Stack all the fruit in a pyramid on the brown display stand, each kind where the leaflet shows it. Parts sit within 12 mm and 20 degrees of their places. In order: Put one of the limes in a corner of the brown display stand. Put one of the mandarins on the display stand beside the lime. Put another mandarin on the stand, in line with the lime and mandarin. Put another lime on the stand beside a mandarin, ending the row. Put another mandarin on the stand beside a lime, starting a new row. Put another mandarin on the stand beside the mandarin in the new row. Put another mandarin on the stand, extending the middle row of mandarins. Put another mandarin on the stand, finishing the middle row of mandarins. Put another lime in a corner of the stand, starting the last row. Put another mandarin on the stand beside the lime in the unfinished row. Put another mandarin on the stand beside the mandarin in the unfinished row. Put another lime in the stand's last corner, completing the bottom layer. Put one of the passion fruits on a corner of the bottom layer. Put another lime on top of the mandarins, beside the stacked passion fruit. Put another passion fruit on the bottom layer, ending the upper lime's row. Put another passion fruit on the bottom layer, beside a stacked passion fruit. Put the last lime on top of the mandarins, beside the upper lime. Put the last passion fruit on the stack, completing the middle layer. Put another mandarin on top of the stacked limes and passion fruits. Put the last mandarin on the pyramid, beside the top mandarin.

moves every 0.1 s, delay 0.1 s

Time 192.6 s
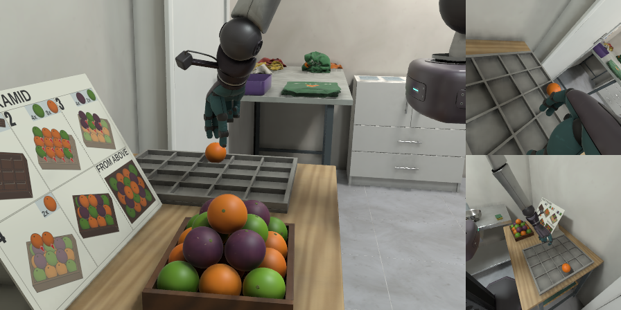C516 R496562507500600500474500596064t515507625i524587626m507587625r490540566l479539559e546431479

R497508578500508500500
R497509578500508500500
R496510576501507500500
R497511572501507500500
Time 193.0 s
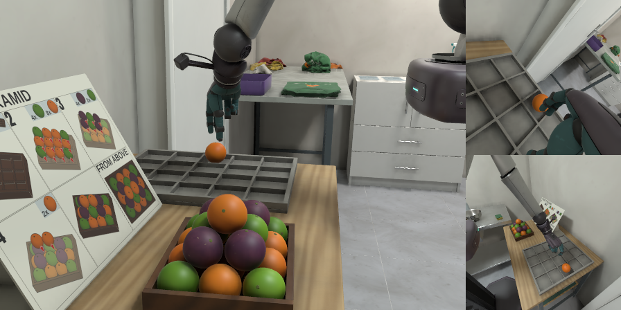C516 R494565531500600499483501598064t515507625i524587626m507587625r490540566l479539559e544437491

R498514558501505501500
R499515543500504501500
R500511525
R500506512
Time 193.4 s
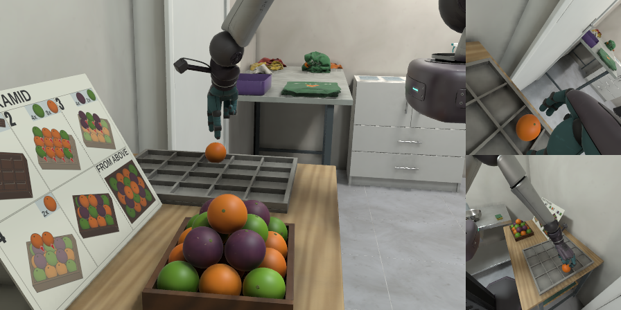C516 R493569552500600500489500599064t515507625i524587626m507587625r490540566l479539559e543444503

hold
hold
hold
hold
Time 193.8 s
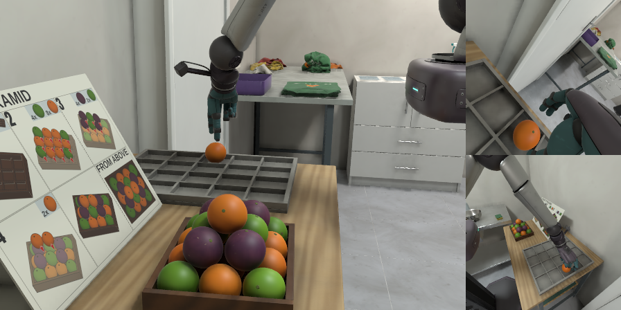C516 R493571555500600500490500599064t515507625i524587626m507587625r490540566l479539559e543446505

hold
hold
R501499499
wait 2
R501510499
R500520499e488516497
R500527499
R500527499t500504500i500496500m500495500
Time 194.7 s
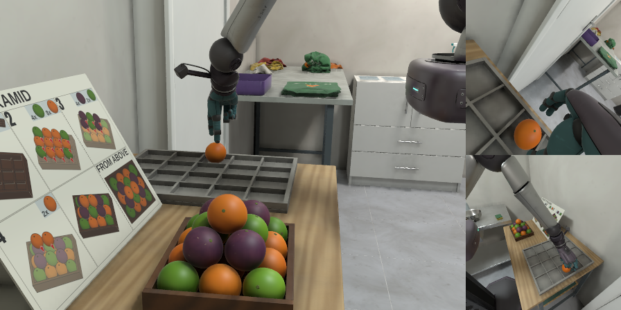C516 R493573555500600500490500600064t515507625i524587626m507587625r490540566l479539559e542448504

R501522499
R501516500i500496500
R501509499t500503500
Rt500501500
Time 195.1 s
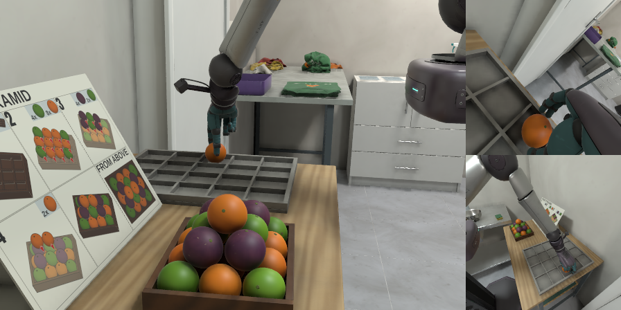C516 R493581554500600500490500599057t515510625i524583626m507582625r490540566l479539559e538453504

Rt500503500i500498500m500498500r500500499
Rt500503500i500495500m500495500r500499500
Rt500511500i500488500m500488500r500499500
Rt500503500i500496500m500496500
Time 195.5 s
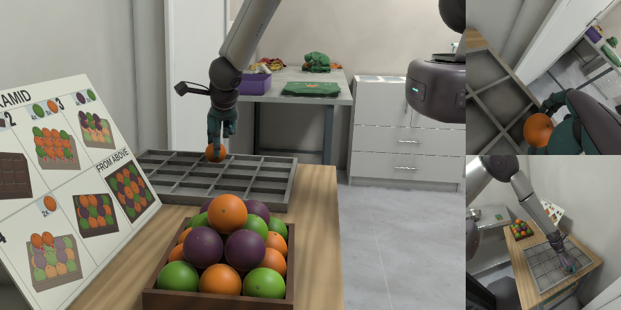C516 R493582554500600500490500599052t515513625i524580626m507580625r490540566l479539559e537454504

Rt501505499i500501499m500500499r500501499
Rt501511498i499500499m500500498r500500497l500500497
Rt501513498i499498499m500497498
R501498500t500510499i499495500m499495499r500500497
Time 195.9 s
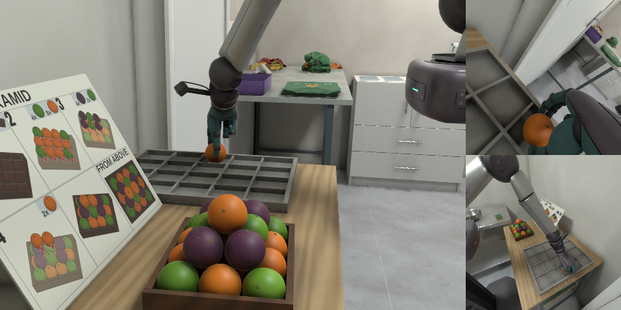C516 R493582554500600500490500599049t515515624i524579625m507579625r490540565l479539559e537454504

R501492500t500510499i499492500m499492499r500500497l501501498
R501483500r500500497l501501498
R501471500t500511499i500493499m500493499r500500497l501501498
R501461500r500500497l500500498
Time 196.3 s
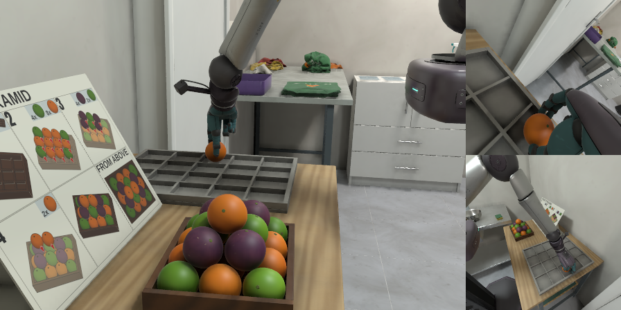C516 R493580554500600500490500599047t515515624i523578626m506578625r490540561l479540555e538453504

R501458500
R501460500i499495499m500495499r500501498l500500498
R501473499
hold
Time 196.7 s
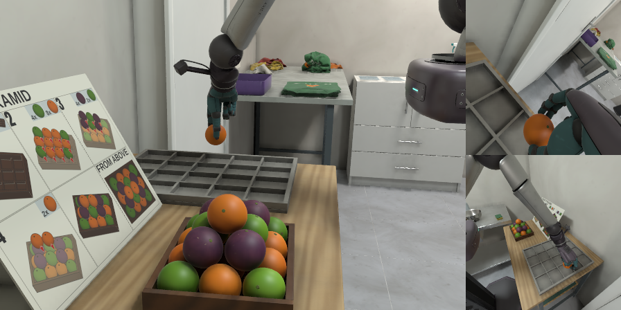C516 R493569554500600500490500599047t515515624i524577625m506578625r490540558l479540553e544444504

R501494500r499501499l500501499
hold
hold
Ri500495500r500501499
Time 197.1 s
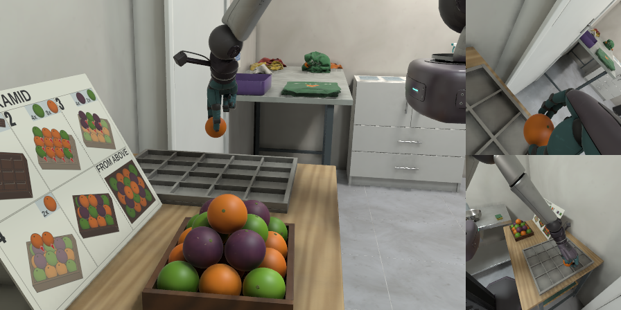C516 R493565554500600500490500599047t515515624i523577625m506578625r490541557l478541552e546442504

R502498492
R503497479500499500500
R504495461500497500500e497488476
R505493445500495500500r500501499
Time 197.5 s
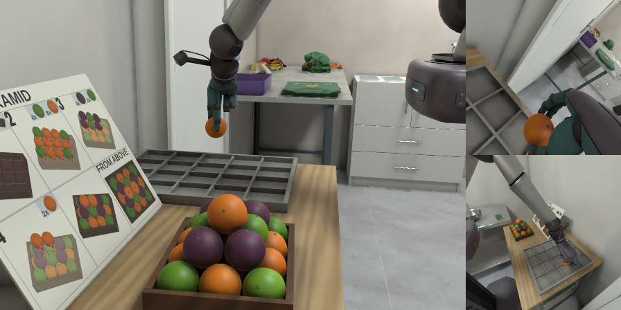C516 R493565551500600500490500599047t515515624i524578626m506578625r490542556l478542551e546441503

R506492433500493500500
R507491428500492500500
R508491426500492500500
R508491425500491500500
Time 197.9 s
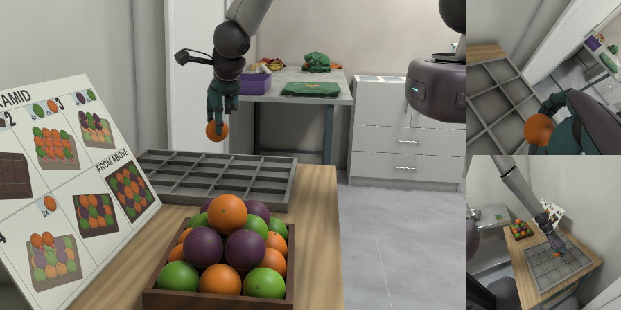C516 R494562531500600500482500598047t515515624i524578626m506578625r490543556l478542551e545435492

R508491425500491500500
R508492425500490500500
R508492425500490499500
R507492425500490499500e506490466
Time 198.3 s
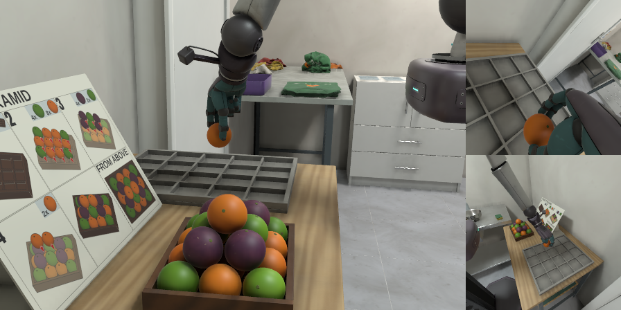C516 R496560507500600500472500596047t515515624i524578626m506578625r490543556l478542551e547430481

R508491425500490499500
R507491426500489500500
R508491426499489500500
R508491426499489500500
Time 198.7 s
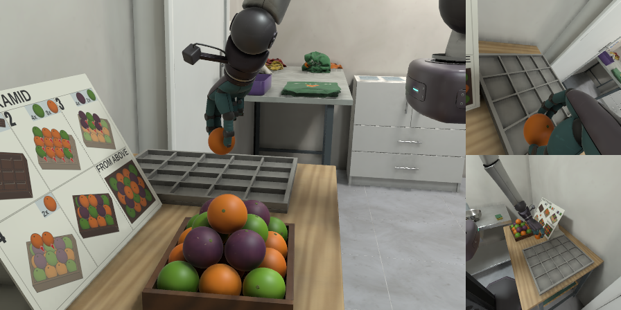C516 R498557483500600501462499592047t515515624i524578626m506578625r490543556l478542551e549427470

R508491426499490500500
R508491426500490500500
R507492426500491500500
R507492426500491500500
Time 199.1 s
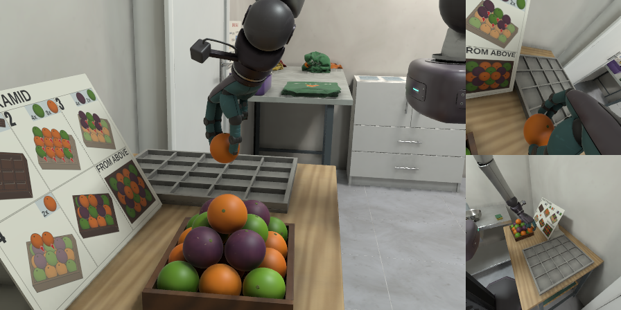C516 R500554459500600500451500587047t515515624i524578626m506578625r490543556l478542551e551426462

R508492426499491500500
R508493426499491500500
R508497429499492500500e498510469
R507504434500494500500
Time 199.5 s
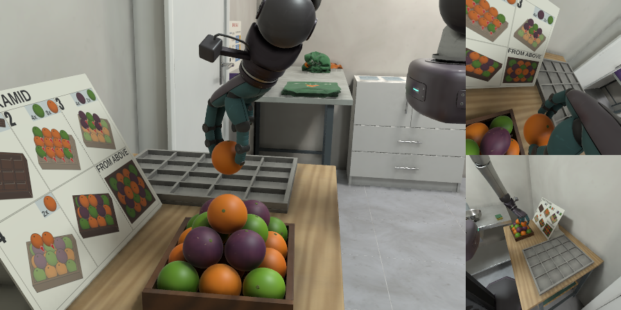C516 R502552435500600500443500582047t515515624i524578626m506578625r490543556l478542551e551427453

R506513447500495500500
R504523465
R503526482
R502524494
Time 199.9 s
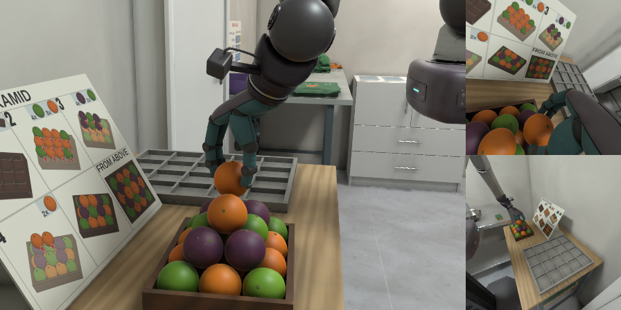C516 R503557419500600501439500579047t515515624i524578626m506578625r490543556l478542551e549432444

R502518499t500506500i500497500m500497500
Rt501500500i500499500m500499500
R501505501t500498500i500502500m500502500
Rt500496500i500504500m500504500
